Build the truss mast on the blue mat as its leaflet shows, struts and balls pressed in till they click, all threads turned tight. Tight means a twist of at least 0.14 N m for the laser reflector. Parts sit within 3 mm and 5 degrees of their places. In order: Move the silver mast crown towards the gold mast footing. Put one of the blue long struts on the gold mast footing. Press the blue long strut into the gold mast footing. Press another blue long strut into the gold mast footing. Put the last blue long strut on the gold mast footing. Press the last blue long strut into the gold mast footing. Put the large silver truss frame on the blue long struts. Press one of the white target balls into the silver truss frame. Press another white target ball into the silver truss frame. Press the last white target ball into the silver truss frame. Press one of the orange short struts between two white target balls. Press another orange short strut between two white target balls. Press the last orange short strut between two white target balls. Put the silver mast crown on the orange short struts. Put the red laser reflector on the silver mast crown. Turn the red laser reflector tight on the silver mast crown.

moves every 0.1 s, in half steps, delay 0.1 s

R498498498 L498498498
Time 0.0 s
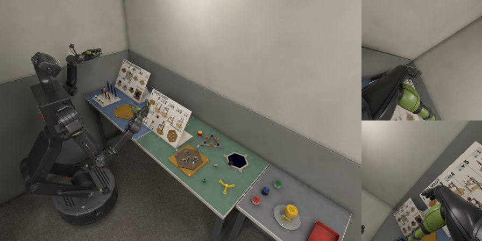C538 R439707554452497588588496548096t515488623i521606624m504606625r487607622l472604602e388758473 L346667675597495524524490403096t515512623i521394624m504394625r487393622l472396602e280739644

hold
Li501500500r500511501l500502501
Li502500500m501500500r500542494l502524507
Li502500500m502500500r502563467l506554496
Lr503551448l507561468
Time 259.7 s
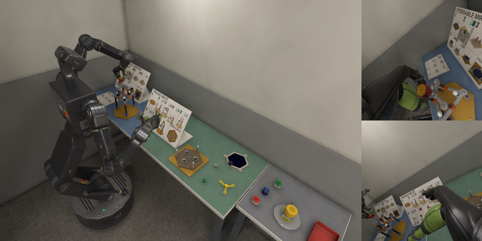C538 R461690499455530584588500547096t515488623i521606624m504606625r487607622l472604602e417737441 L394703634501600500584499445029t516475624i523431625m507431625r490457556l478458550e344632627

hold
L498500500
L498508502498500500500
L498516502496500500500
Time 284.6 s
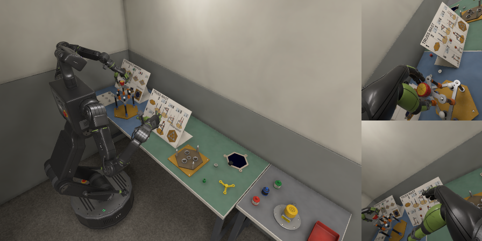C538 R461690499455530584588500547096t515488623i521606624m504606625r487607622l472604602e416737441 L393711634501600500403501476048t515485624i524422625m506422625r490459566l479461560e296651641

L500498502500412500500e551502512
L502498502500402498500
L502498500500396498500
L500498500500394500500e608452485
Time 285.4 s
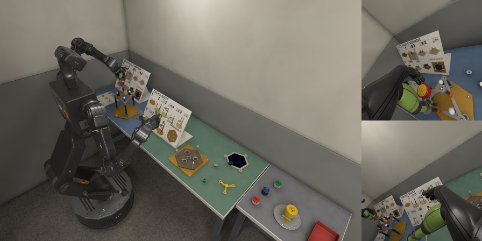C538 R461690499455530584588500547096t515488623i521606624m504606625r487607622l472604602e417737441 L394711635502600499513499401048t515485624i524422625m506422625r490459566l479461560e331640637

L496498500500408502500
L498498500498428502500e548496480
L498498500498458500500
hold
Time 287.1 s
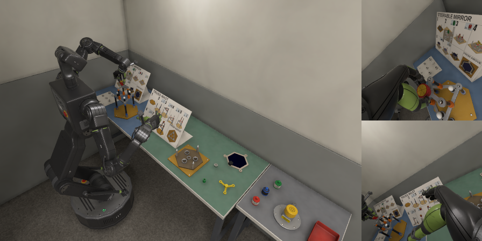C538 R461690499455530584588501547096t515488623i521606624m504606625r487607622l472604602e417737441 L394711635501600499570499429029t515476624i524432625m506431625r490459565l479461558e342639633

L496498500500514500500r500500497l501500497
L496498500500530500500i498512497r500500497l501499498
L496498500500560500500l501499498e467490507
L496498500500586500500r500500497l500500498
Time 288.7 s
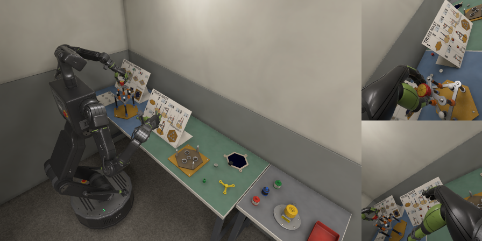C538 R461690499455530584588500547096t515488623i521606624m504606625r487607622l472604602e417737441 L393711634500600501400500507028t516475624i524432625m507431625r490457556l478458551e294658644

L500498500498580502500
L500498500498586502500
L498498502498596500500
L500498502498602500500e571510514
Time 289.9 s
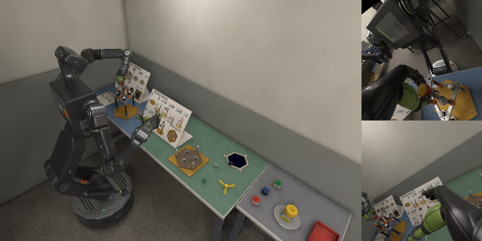C538 R461690499455530584588501547096t515488623i521606624m504606625r487607622l472604602e417737441 L394711635501600501550499586027t522474624i524431625m505433625r490457556l478458551e336664645

hold
Lt491477492
L498498502502502500500
hold
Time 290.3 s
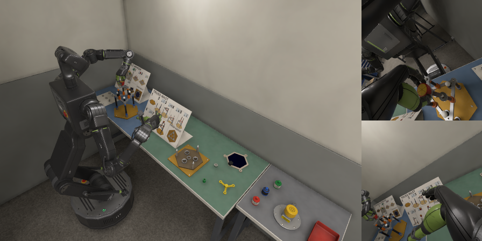C538 R461690499455530584588500547096t515488623i521606624m504606625r487607622l472604602e417737441 L393711635501600501555499584027t520474624i524432625m505432625r490457556l478458551e338664644

Lt491477493
L498498502502508500500
L498498502502520500500t490477493e515486493
L498498502500520502500
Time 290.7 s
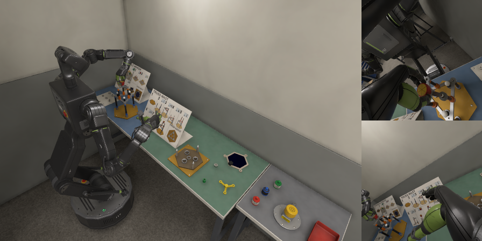C538 R461690499455530584588500547096t515488623i521606624m504606625r487607622l472604602e417737441 L393711635501600501560499580027t520474624i524432625m505432625r490457556l478458551e339663644

Lt488477492
L498498500502504500500
hold
Lt493479493
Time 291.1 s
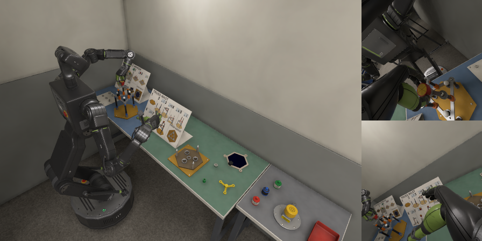C538 R461690499455530584588500547096t515488623i521606624m504606625r487607622l472604602e417737441 L394711635500600501563499578027t517474624i524431625m505432625r490457556l478458551e340662644

Lt495490497i499506498m501506498
Lt501500500i500499500m500499500
L498498502t500502500i500498500m500498500
Lt500504500i500496500m500496500
Lt499510500i500491500m500491500r500501502l500501502
Lt498509500i499491500m501490500r500501504
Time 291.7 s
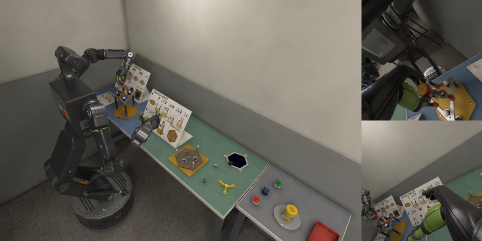C538 R461690499455530584588501547096t515488623i521606624m504606625r487607622l472604602e417737441 L394711635500600501564499577035t517477624i524427625m505428626r490457556l478458551e340662643

Lt498505500i500496500m501494500r501503505l501502505
Li500501500m501499500r500501506l501501503
Li500502500r500500504
Lr500499503l500500502
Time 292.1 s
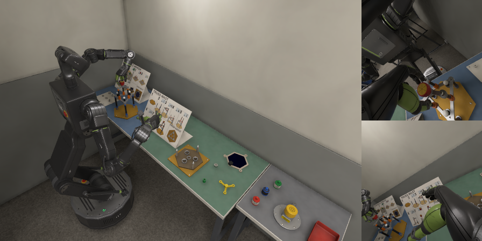C538 R461690499455530584588500547096t515488623i521606624m504606625r487607622l472604602e417737441 L394711635500600501564499577048t515484624i524422626m506421626r490460563l478460556e340662643

Lm501501500r500500502
Lr500500502
Ll500500502
L496484500r500500501
L496464500e501478494
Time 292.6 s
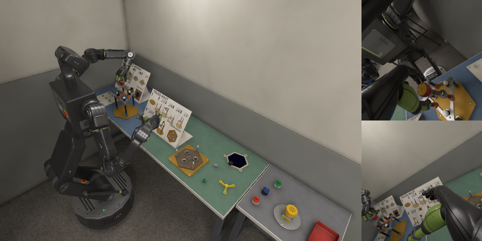C538 R461690499455530584588500547096t515488623i521606624m504606625r487607622l472604602e417737441 L394711635500600501564499577047t515484624i524422626m507422626r490459565l478460558e340662643

L494448498l501501501e499460490
L492442495e497446484
L481452486502494494500e475452492
L468470477503484488500e441472505
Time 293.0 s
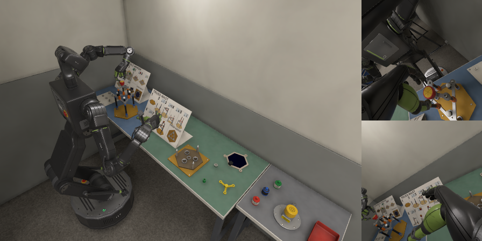C538 R461690499455530584588501547096t515488623i521606624m504606625r487607622l472604602e416737441 L393700634501600502563498577047t515484624i524422626m507422626r490460566l479461560e338652641

L454482470505478482500e419486513
L449488468508474481500e409492512
L449488464508474481500e409496508
L451488462508474481500e411498503
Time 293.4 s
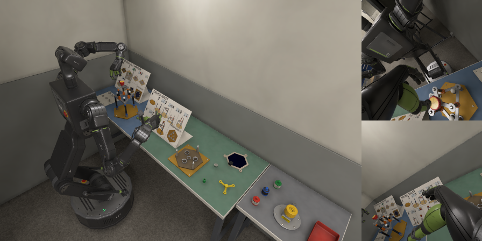C538 R461690499455530584588500547096t515488623i521606624m504606625r487607622l472604602e417737441 L385696628513599508549487586047t515484624i524422626m507422626r490460566l479461560e319650644

L453490462510474481500e414498497
L455492464509474483500
L458492468509478485500
L464494473507482489500
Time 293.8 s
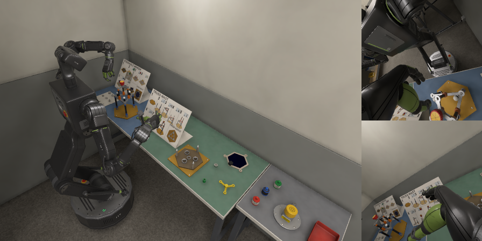C538 R461690499455530584588500547096t515488623i521606624m504606625r487607622l472604602e417737441 L376694620523595519529475592047t515484624i524422626m507422626r490460566l479461560e302650643

L477496482505488492500
hold
L498498500
hold
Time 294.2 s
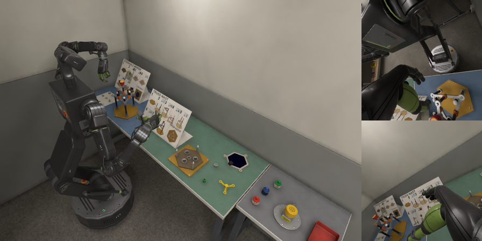C538 R461690499455530584588500547096t515488623i521606624m504606625r487607622l472604602e417737441 L372693617526594523521471593047t515484624i524422626m507422626r490460566l479461560e298651642

hold
hold
hold
hold
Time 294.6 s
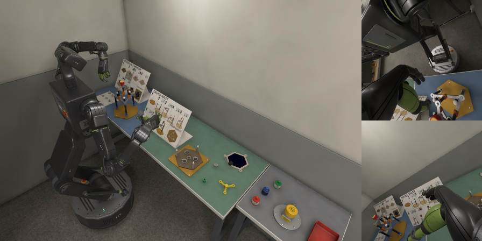C538 R461690499455530584588500547096t515488623i521606624m504606625r487607622l472604602e417737441 L372693617526594523521471593047t515484624i524422626m507422626r490460566l479461560e298651642

hold
hold
hold
hold
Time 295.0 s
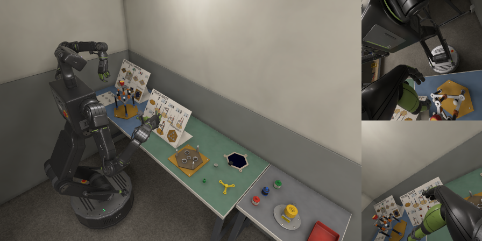C538 R461690499455530584588500547096t515488623i521606624m504606625r487607622l472604602e417737441 L372693617526594523521471593047t515484624i524422626m507422626r490460566l479461560e298651642

hold
hold
hold
hold
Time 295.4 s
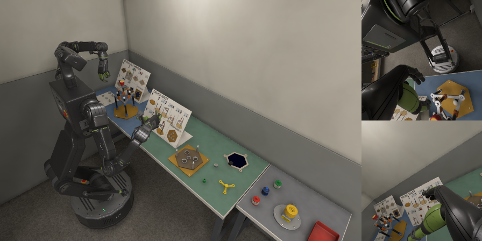C538 R461690499455530584588500547096t515488623i521606624m504606625r487607622l472604602e417737441 L372693617526594523521471593047t515484624i524422626m507422626r490460566l479461560e298651642

done
